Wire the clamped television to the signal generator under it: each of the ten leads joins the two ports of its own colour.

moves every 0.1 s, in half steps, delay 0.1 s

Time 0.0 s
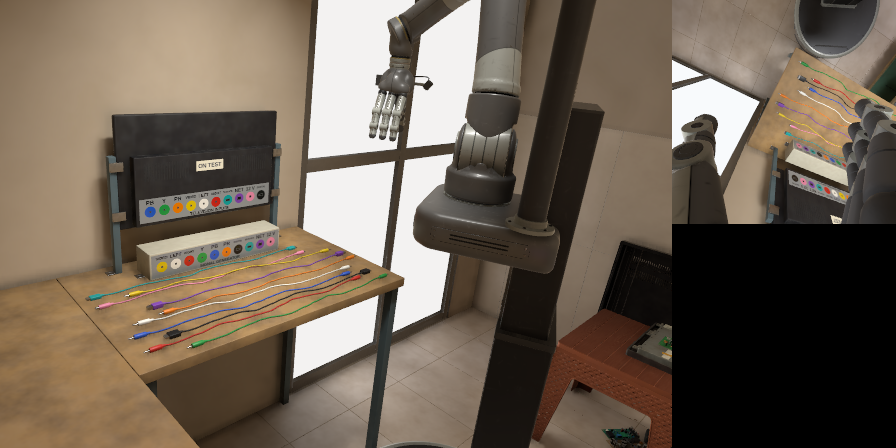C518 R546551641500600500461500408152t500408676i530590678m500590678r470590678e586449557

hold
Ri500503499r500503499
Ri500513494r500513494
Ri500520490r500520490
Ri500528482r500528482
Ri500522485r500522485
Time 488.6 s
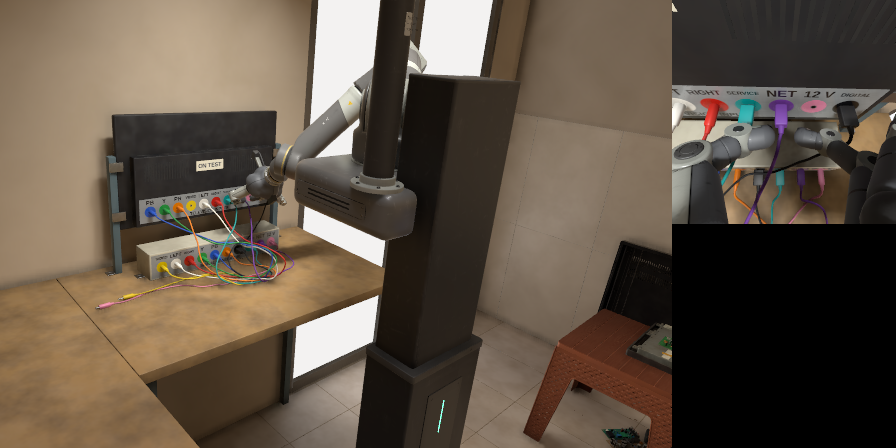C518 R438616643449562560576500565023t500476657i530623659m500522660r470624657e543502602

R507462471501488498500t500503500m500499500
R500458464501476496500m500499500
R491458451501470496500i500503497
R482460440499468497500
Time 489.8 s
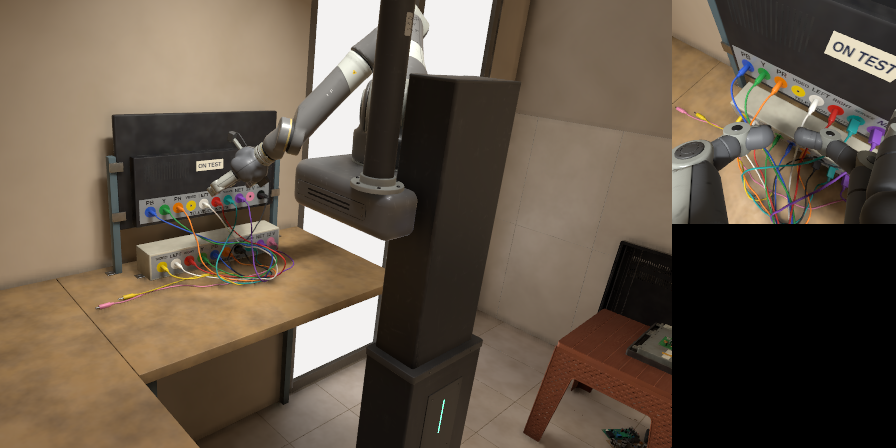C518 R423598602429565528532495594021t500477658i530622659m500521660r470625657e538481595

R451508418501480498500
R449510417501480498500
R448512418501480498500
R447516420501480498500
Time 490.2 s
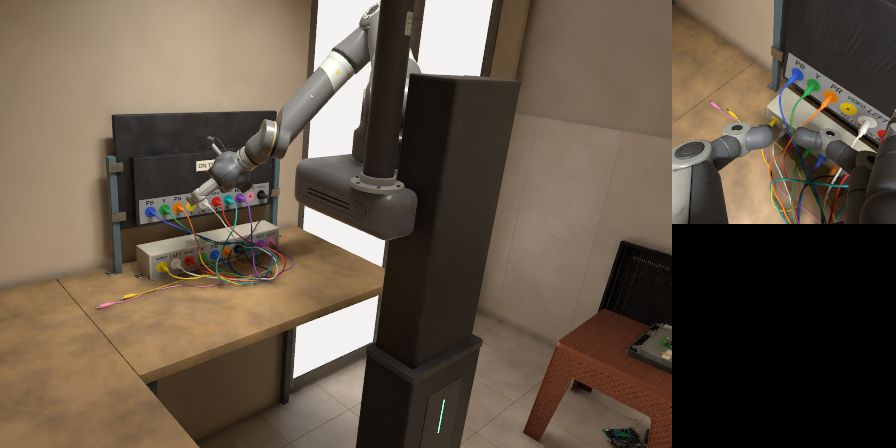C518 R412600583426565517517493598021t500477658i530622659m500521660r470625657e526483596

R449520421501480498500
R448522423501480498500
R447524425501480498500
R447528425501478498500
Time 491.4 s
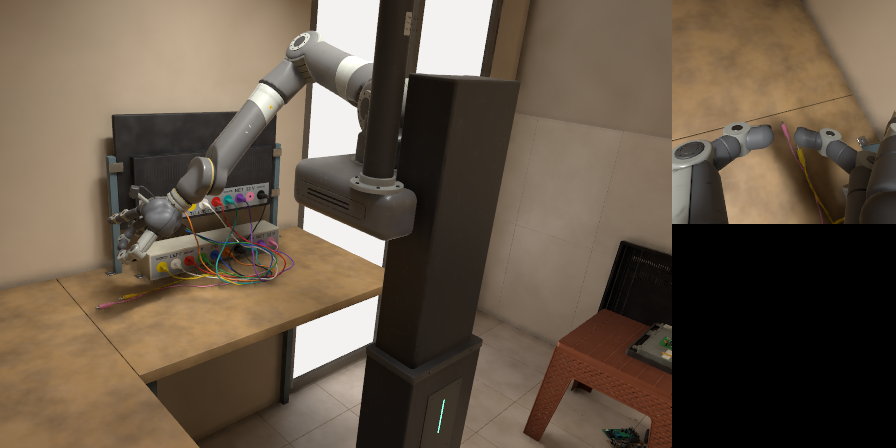C518 R378626540431569478460488591021t500477658i530622659m500521660r470625657e483506592

R508574550503470499500
R509570549503474499500
R504562534503484499500
R501552517
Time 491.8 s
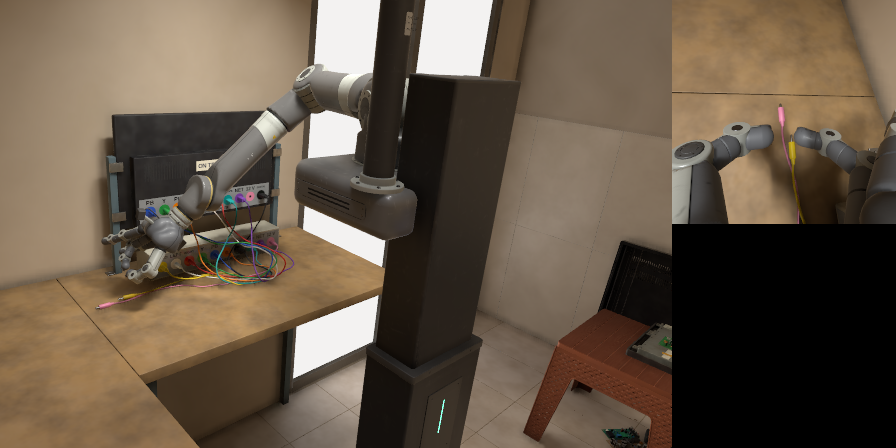C518 R379642549438570464440486578021t500477658i530622659m500521660r470625657e490526597

R500530507
R501508503
hold
hold
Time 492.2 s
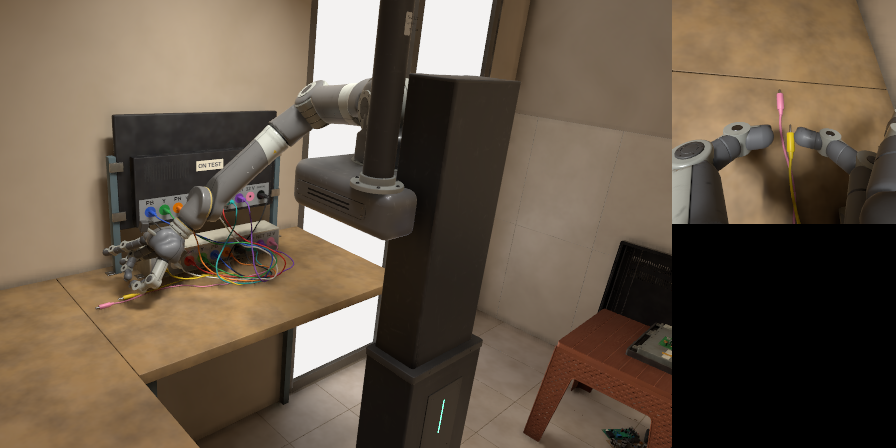C518 R379649552439570463438486577021t500477658i530622659m500521660r470625657e491533596

R478514486
R459530471502498501500
R456536469
R463532476500498500500
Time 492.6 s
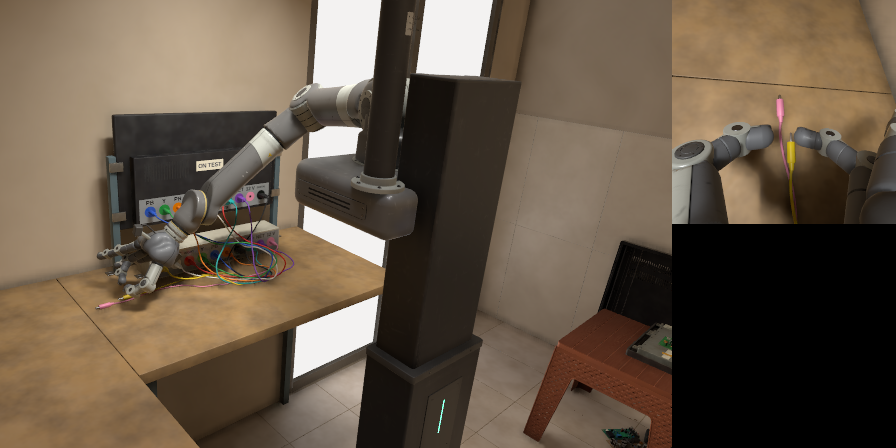C518 R373654547439570463437485576021t500477658i530622659m500521660r470625657e484538592

R475528484
R483522489
R492512495
hold
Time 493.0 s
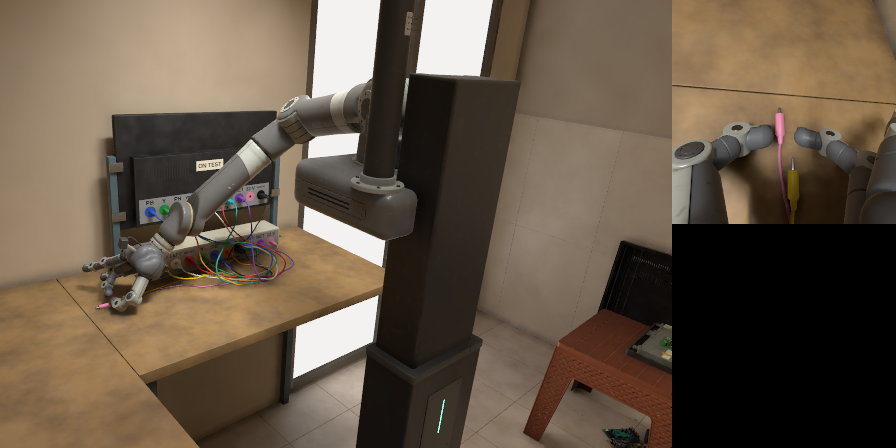C518 R368659544439570462436486576021t500477658i530622659m500521660r470625657e480543589

hold
hold
hold
R500508500t500504500i500503498m500495500
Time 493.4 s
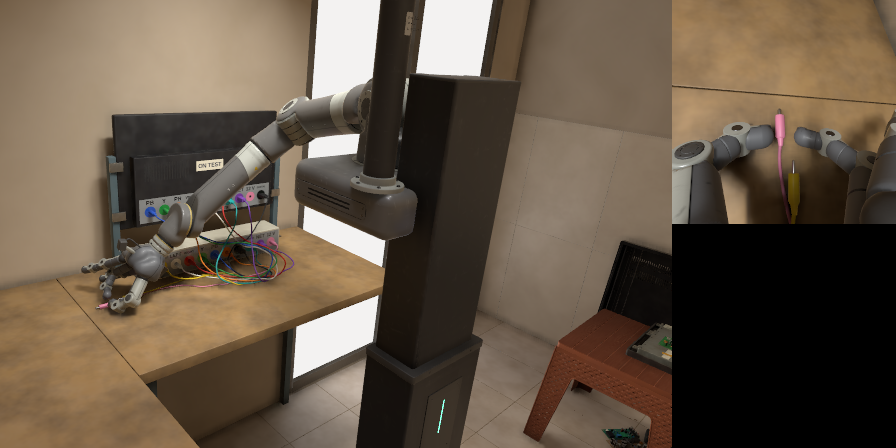C518 R368660544439570463437485576021t500477658i530622659m500521660r470625657e480544589

R500514500
Rt500504500m500495500
Rt500503501m500495500
Rt500503501m500495500
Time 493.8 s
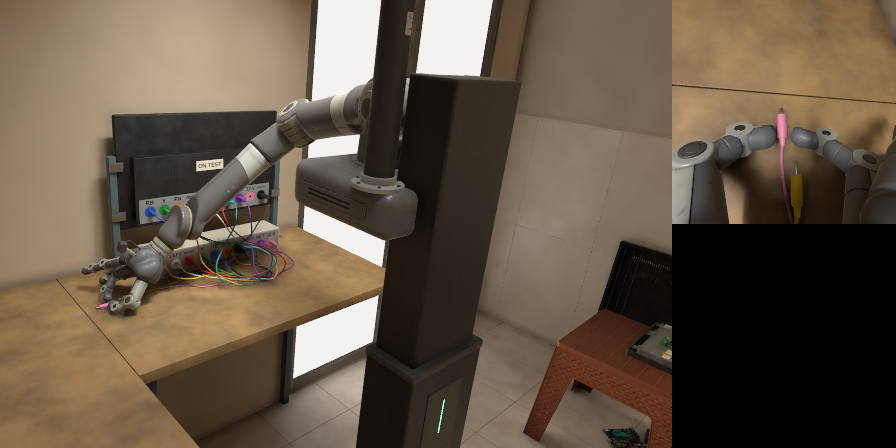C518 R368661544439570462436486576014t500480657i530624657m500517660r470625657e480545589

Rm500495500
Rt500503501m500495500
Rt500504500m500495500
Rt500504500m500500499
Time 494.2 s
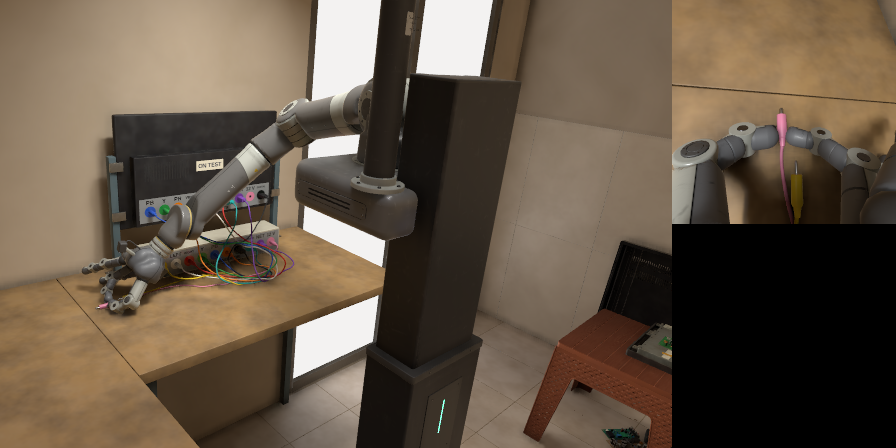C518 R368661544439570462436486576006t500482658i530625657m500511660r470625657e480545589

Rt500503498i500499501m500493496r500499501
Rt500511493i500494505m500480487r500494505
Rt500518488i500493506m500469477r500493506
Rt500520486i500492506m500467474r500492506
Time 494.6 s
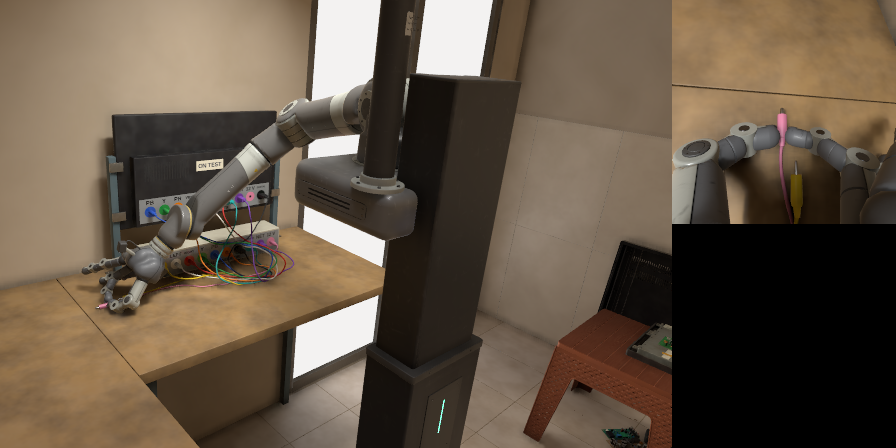C518 R368661544439570462437486576004t500483658i530622659m500511660r470622659e480545589

Rt500522485i500492506m500466473r500492506
Ri500492506r500492506
Ri500492505r500492506
Ri500508494r500507494
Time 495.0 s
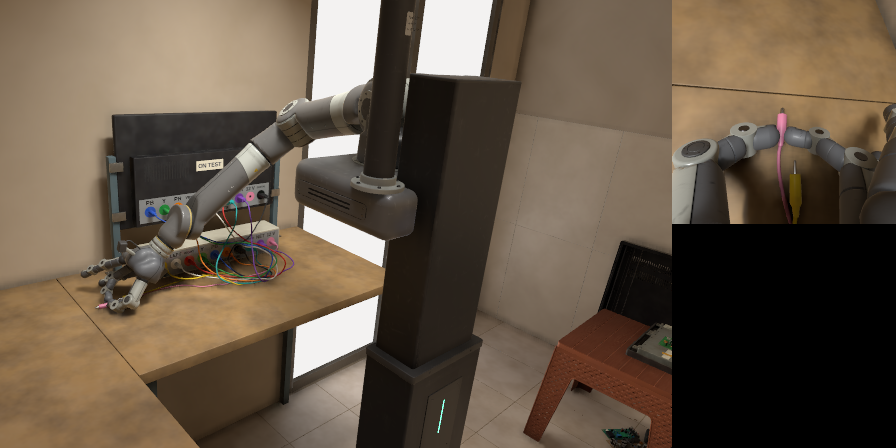C518 R368661544439570463437485576004t500483658i530614666m500510661r470617663e480545589

Ri500515488r500516485
Ri500514489r500517485
Ri500508493r500511490
Rr500501500
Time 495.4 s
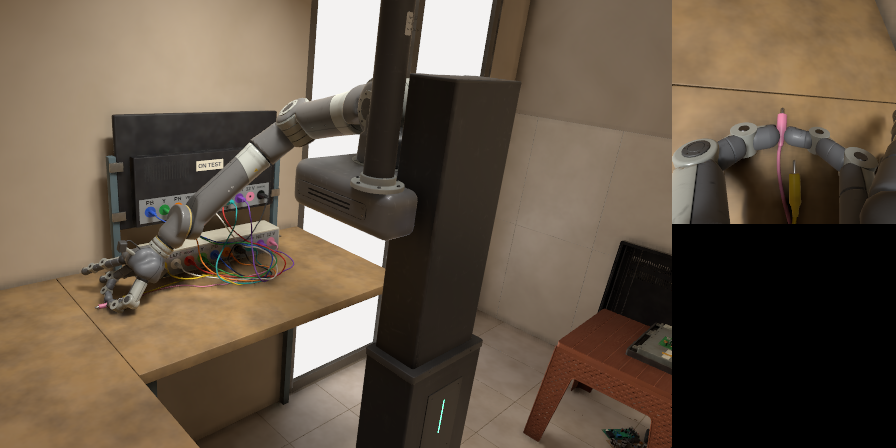C518 R368661544439570463437485576004t500483659i530623658m500510661r470628653e480545589

Rr500497503
Rr500495505
hold
hold
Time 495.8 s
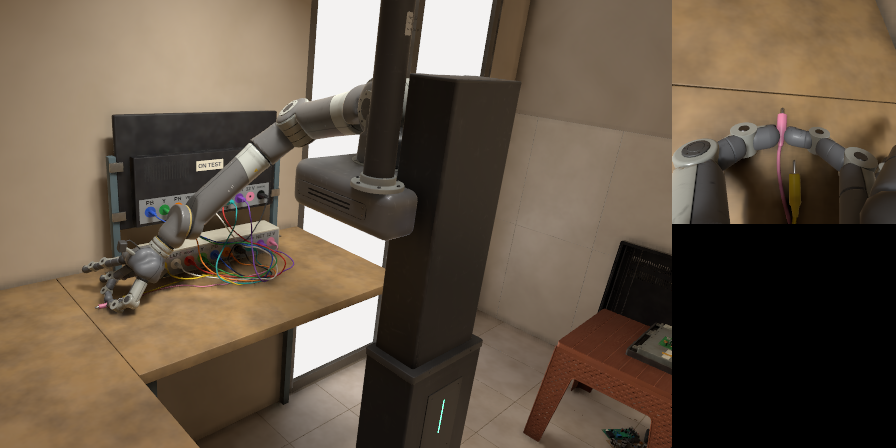C518 R368661544439570462437486576004t500483659i530626655m500510661r470626656e480545589

hold
R513498487
R527488473502498501500
R538472463500496500500
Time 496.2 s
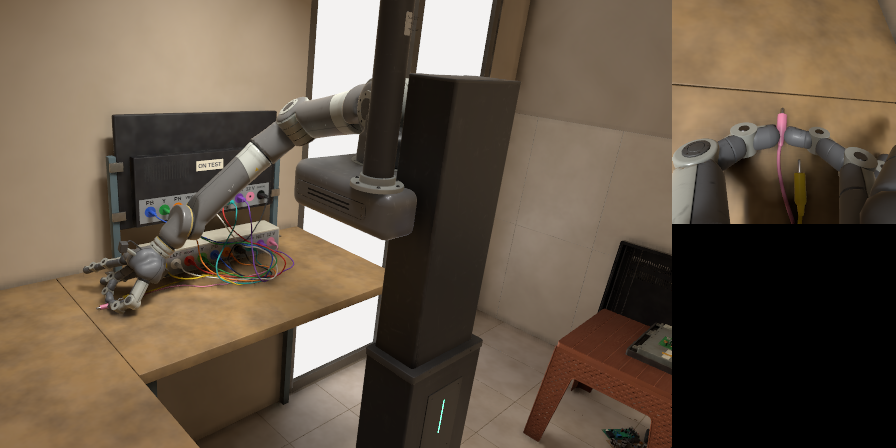C518 R370660542439570462436486576004t500483659i530626655m500510661r470623658e480544589

R550460461
R562450464498502499500
R569440471498506499500
R566426486498510499500
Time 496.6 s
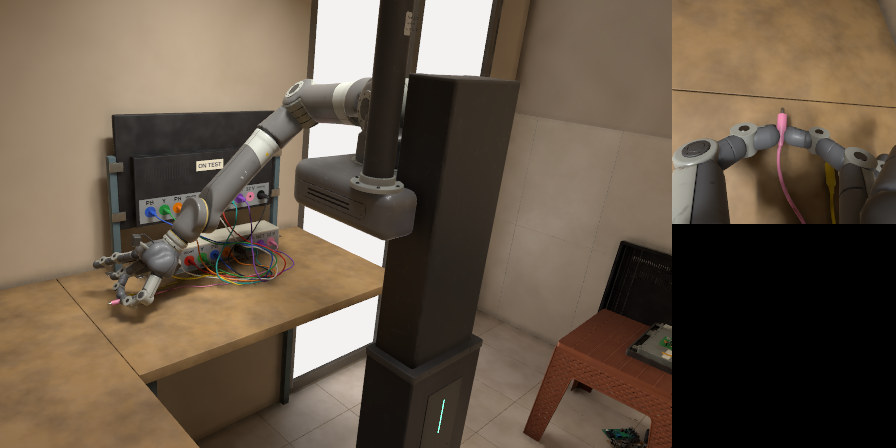C518 R382650534439570463437486576004t500483659i530626655m500510661r470623658e483533593

R560418503497516498500
R557418518497522498500
R555420529497526498500
R551426543497530498500
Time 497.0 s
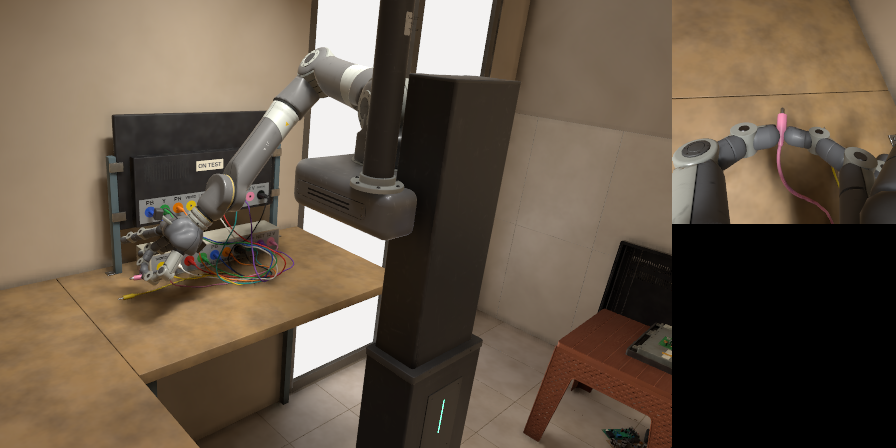C518 R396632536435570471449487585004t500483659i530626655m500510661r470623658e491513597

R549432553497534498500
R548440562496536499500
R546448568496536499500
R545460577496536499500
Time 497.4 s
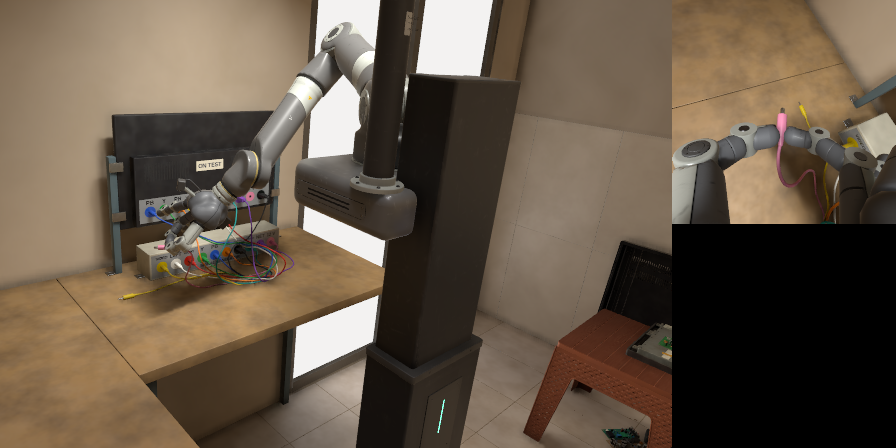C518 R407618548430570487473490596004t500483659i530626655m500510661r470623658e505497598

R544470583496536499500
R544474586496534499500
R546478587497534501500
R546484590497534501500
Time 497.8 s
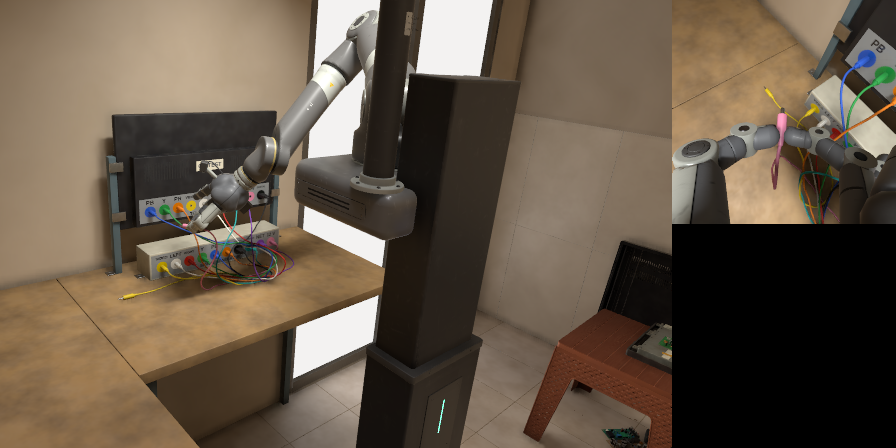C518 R417611567429571504500494600004t500483659i530626655m500510661r470623658e521489598

R546488590497534501500
R545490589499534502500
R545494589500534500500
R546496590498534499500
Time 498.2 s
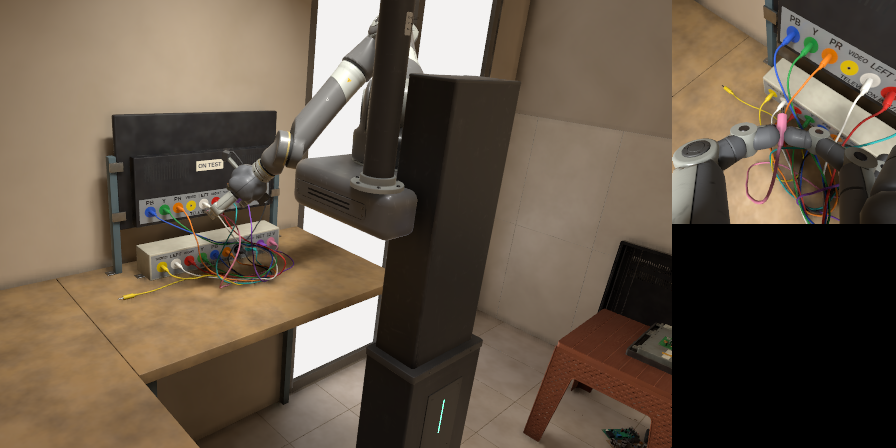C518 R428608588432571521526496597004t500483659i530626655m500510661r470623658e534486597

R546498590497534501500
R545498592499532502500
R545500592500530500500e534502496
R544504591500530500500e528506497
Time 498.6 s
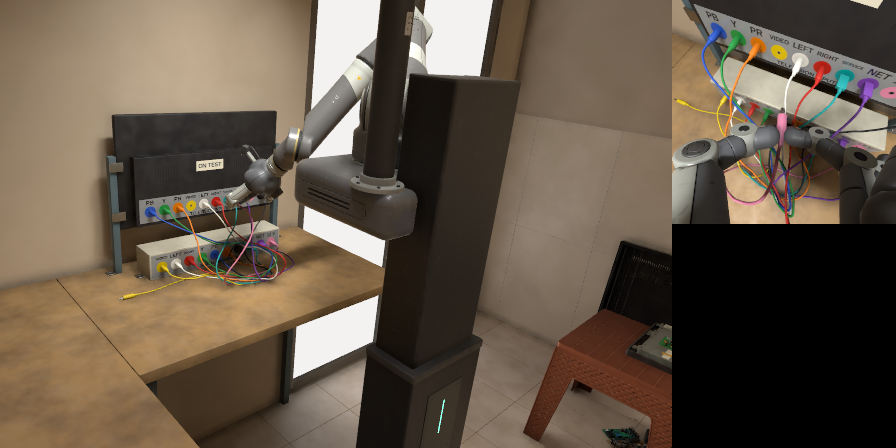C518 R438608609439571536549498587004t500483659i530626655m500510661r470623658e542484596

R542508589499530502500e520506499
R540514593499526502500e513510502
R537518593500522500500e511516505
R529520588500520500500e505522508
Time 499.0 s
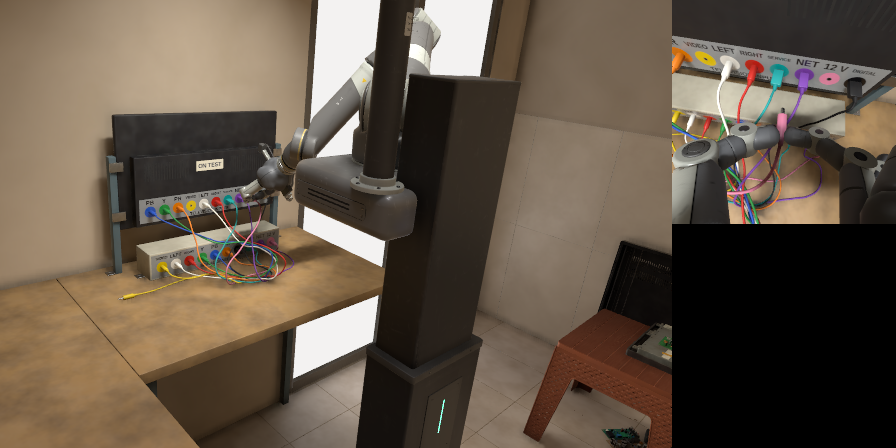C518 R448610630447571547566499575004t500483659i530626655m500510661r470623658e548485595

R521522578499516502500e499522509
R503524562500510500500e485524512
R486522543
R484512521
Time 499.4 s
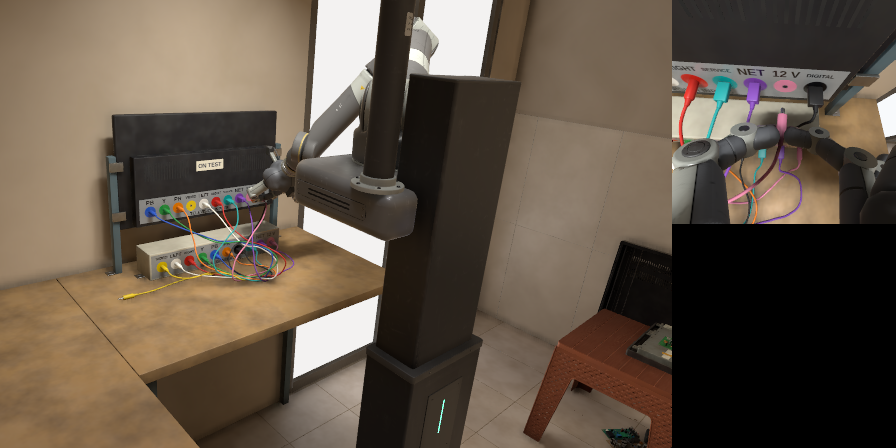C518 R450616646452571552573500568004t500483659i530626655m500510661r470623658e547491598

R494502506
hold
hold
hold
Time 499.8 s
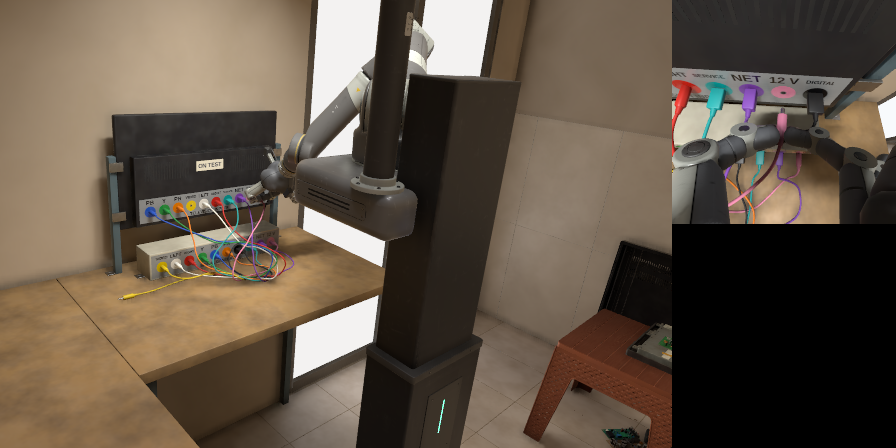C518 R449616648452571552573500568004t500483659i530626655m500510661r470623658e545492599

R492502509
R484504518500498500500
R484504518
R488500514
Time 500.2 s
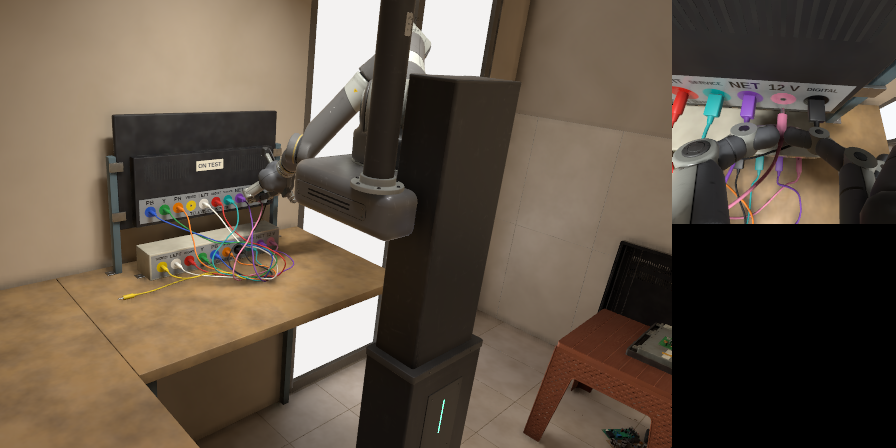C518 R447617650452571552573500568004t500483659i530626655m500510661r470623658e543493599

R493498507
R495498508
R496500507
R496500507
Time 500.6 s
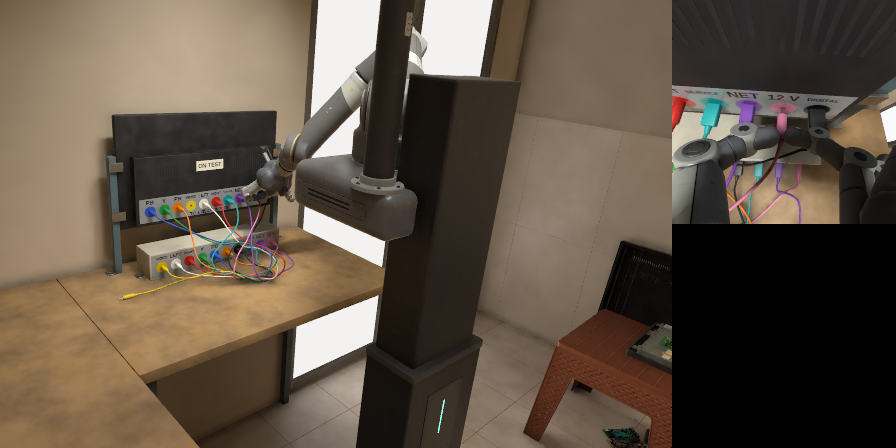C518 R445617652452571551573500569004t500483659i530626655m500510661r470623658e541493599

hold
hold
R493500507
R491500511
R488500514
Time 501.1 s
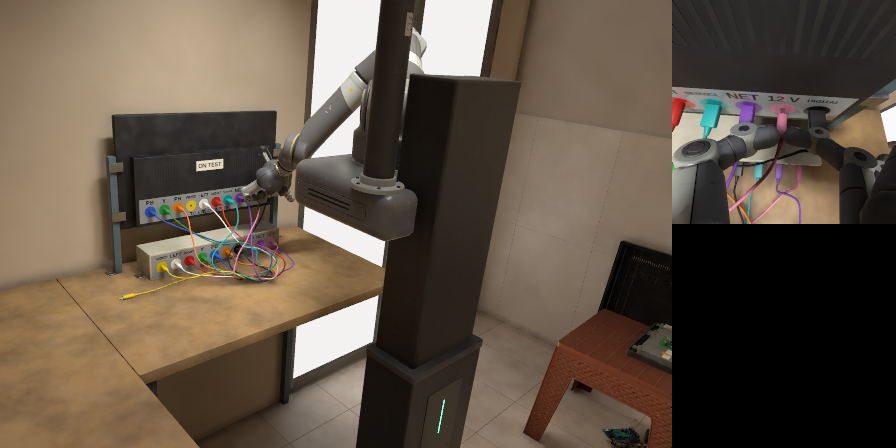C518 R445617652452571551573500569004t500483659i530626655m500510661r470623658e540493600

R487500516
R486500517
Rr500504496
hold
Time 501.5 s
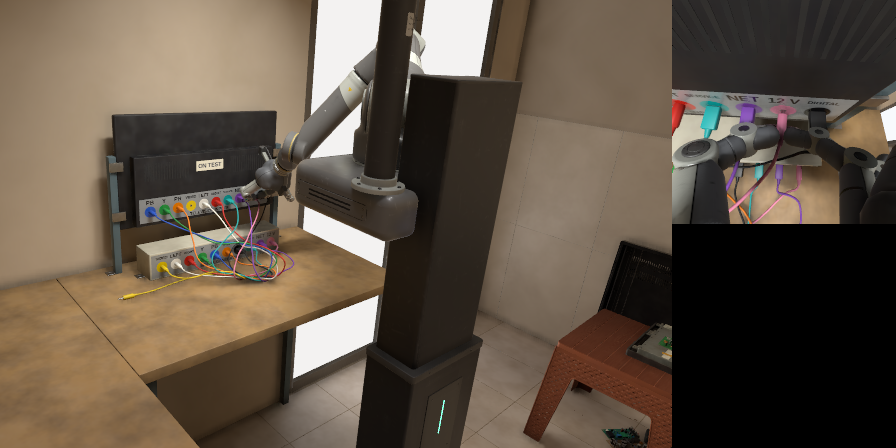C518 R445617652452571552573500568004t500483659i530626655m500510660r470623658e539493600

hold
R496502509t500512493m500481488r500502498
R499502504t500499500m500499500r500500501
R501502503t500498500m500501500
R502502501501500503500t500497500m500503500
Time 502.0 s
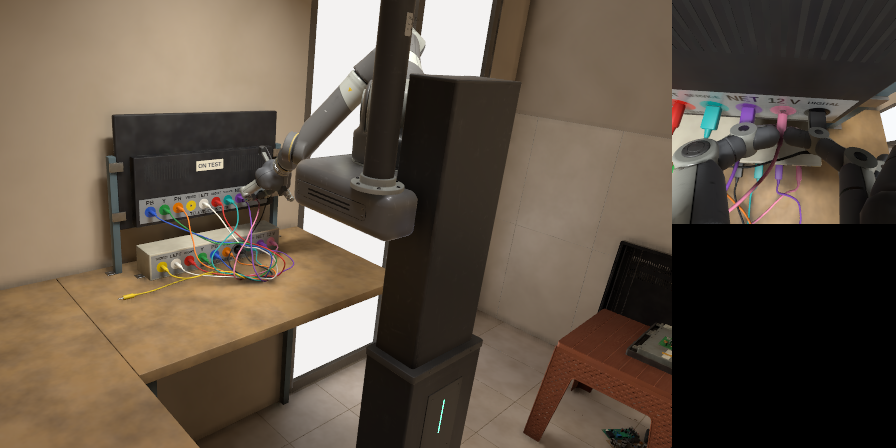C518 R445617652452571552573500568004t500483659i530626655m500510661r470623658e540493599

R504506493504502505500t500496500m500505500
R509508487509506508500t500496500m500508501r500504497
R510508485512508510500t500498499i500499501m500507500
R509508487512506510500t500500499m500506500r500504496
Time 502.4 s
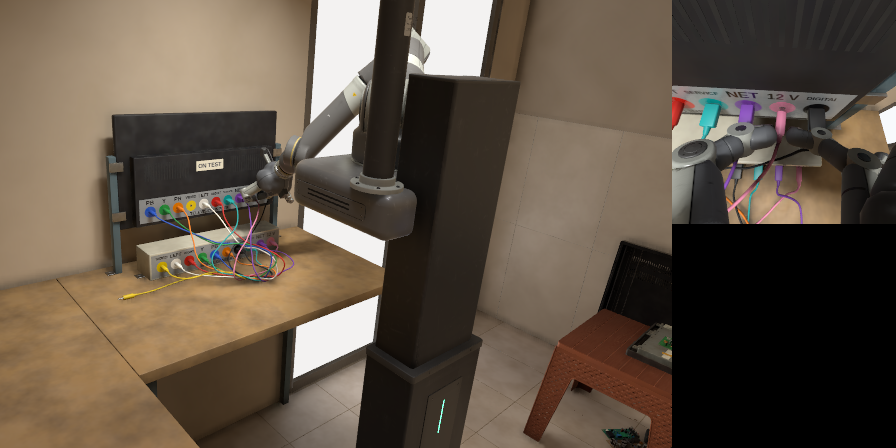C518 R446617651451567555575500567010t500479659i530626655m500513660r470620661e545498600

R503506492507504507500t500501499
R501504496t500502500i500499501
Rt500502500r500501499
hold
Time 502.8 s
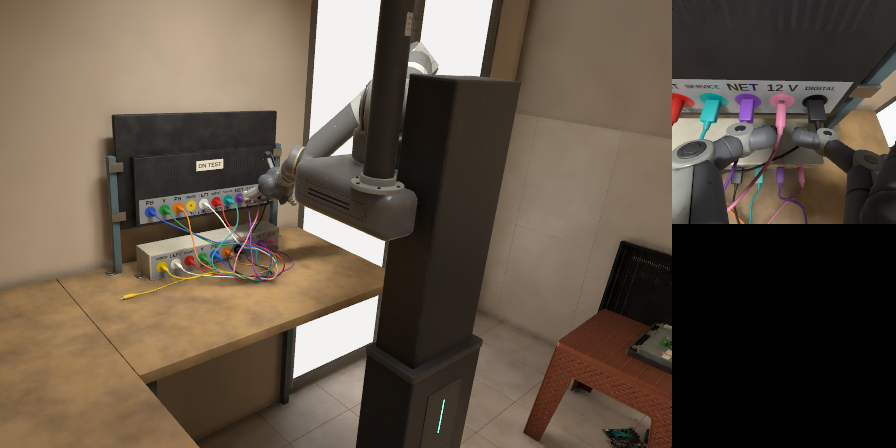C518 R447618650450562560577500564015t500480657i530625656m500519660r470624657e550505601

Rt500504500m500497500
Rt500504500m500495500
Rt500504500m500495500
Rt500504500m500495500
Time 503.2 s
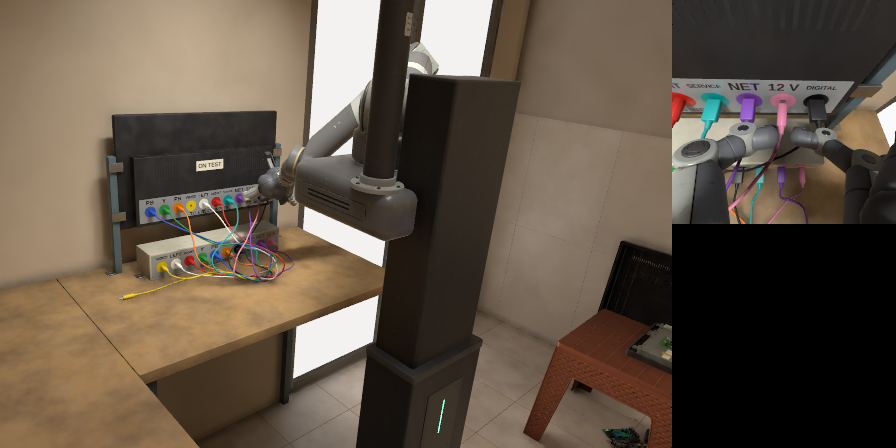C518 R446618650449562560577500564010t500483658i530625657m500516660r470624657e550505601

Rt500504500m500495500
Rt500504500m500495500
Rt500504500m500495500
Rt500505500m500495500
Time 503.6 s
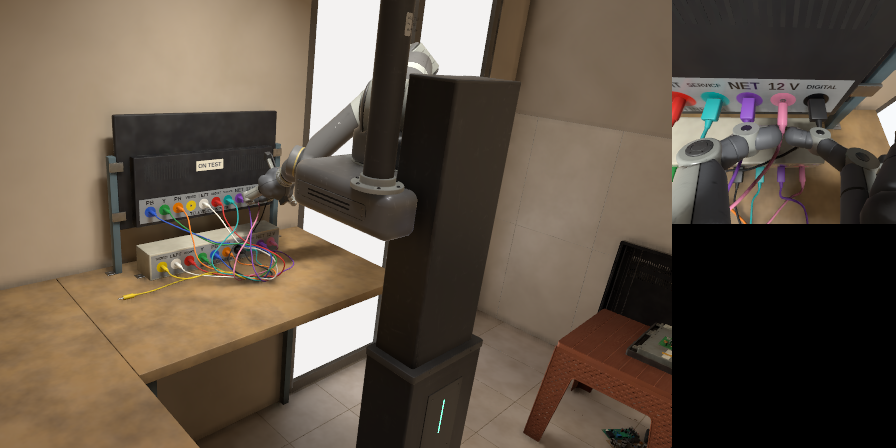C518 R447618649449562560577500564001t500486658i530625657m500510660r470624657e550505601

Rm500495500
R495500508t500505499m500494499
R488500514t500501499m500498499
R484500518t500509494i500496503m500485491r500497503
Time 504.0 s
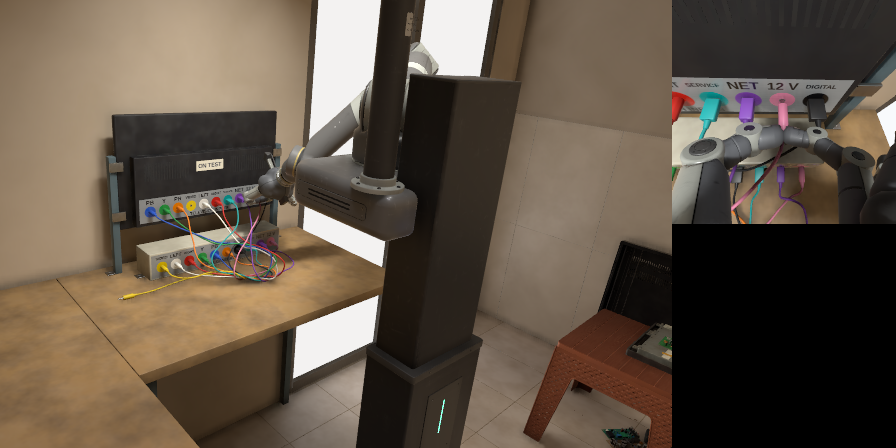C518 R447619650450562560577500564000t500488659i530625657m500508661r470624657e550505601

R479498522t500517489i500493506m500474481r500493506
R475498527t500522484i500493506m500467473
R475498531i500492506r500492506
R475498531t500521486i500492506m500467475r500492506
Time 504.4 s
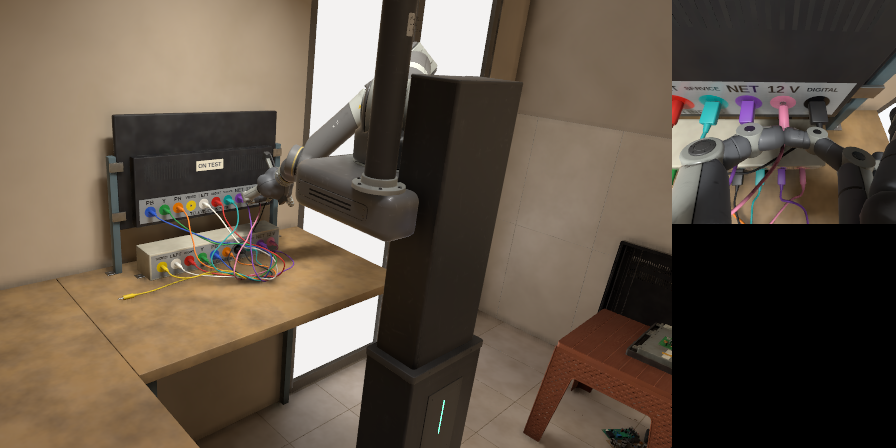C518 R446619650450562560577501564000t500489657i530618662m500508659r470618662e549505601

Ri500492506r500492506
R479500529i500492505r500492505
Ri500492505r500492505
Ri500492505r500492505
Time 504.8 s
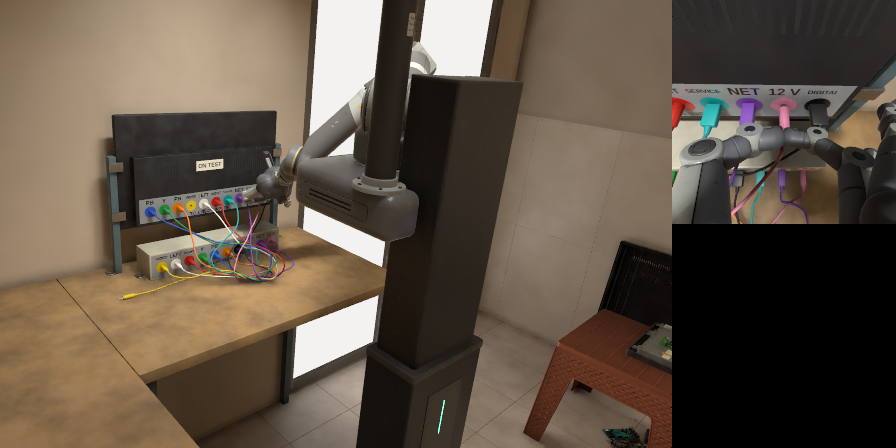C518 R445618651449562560577501564000t500489657i530609669m500508658r470609669e548505601

Ri500492505r500492505
R481502526502498501500i500492504r500492504
R487504520508498505500i500494503
R494504513513498509500i500496502
